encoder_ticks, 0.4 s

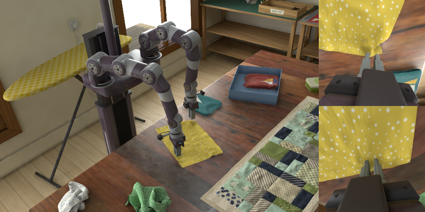R joints -16 83 2 79 0 15 -48, 474 -73 14, 1 0 -100, 90 -45 1, 14. L joints 2 60 26 103 -1 -10 -114, 356 201 50, 1 0 -100, -92 39 -1, 14. Torso joints 868. Base. Camera 1366 -1011 1214, -60 57 -56, 72 69 -9
1871,2994,2069,2948,2048,2222,1502,14,2076,2731,2341,3220,2035,1937,749,14,868,0,0,2048

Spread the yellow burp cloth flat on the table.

1871,2996,2069,2947,2049,2222,1501,15,2080,2757,2360,3212,2056,1904,723,14,867,0,0,2048
